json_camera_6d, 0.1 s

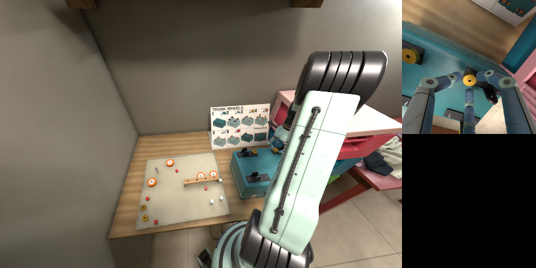R 413 77 735, 0 72 69, 100 -1 2, 34, tips 0 -25 147, 22 12 147, -21 13 147. Base. Camera 757, 0 -72 -69
{"arm": {"position": [0.413, 0.077, 0.735], "rotation": [-0.024, -0.692, 0.721, 1.000, -0.013, 0.021], "gripper": 0.034, "thumb": [0.000, -0.025, 0.147], "index": [0.022, 0.012, 0.147], "middle": [-0.021, 0.013, 0.147]}, "base": [0.000, 0.000, 0.000]}

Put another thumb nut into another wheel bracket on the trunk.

{"arm": {"position": [0.394, 0.065, 0.712], "rotation": [-0.104, -0.689, 0.717, 0.995, -0.069, 0.078], "gripper": 0.034, "thumb": [0.000, -0.025, 0.146], "index": [0.022, 0.012, 0.147], "middle": [-0.021, 0.013, 0.147]}, "base": [0.000, 0.000, 0.000]}
